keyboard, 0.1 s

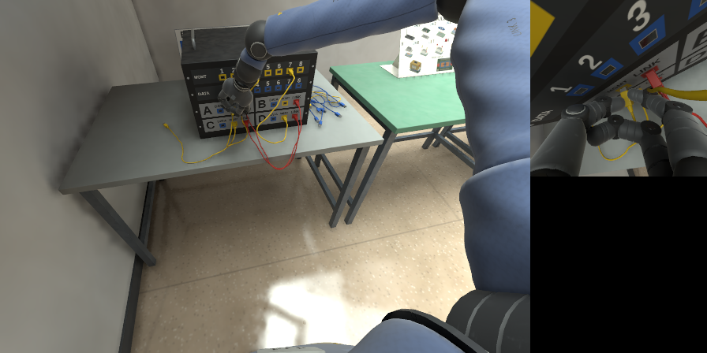R -143 474 819, -36 79 49, 82 52 -24, 0, tips 0 -1 170, 15 23 176, -15 -24 120. Base. Head -14 46. Camera 1415, 0 73 69, 100 0 0

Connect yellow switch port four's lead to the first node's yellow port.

> thumb 0 -2 -1 index 0 4 2
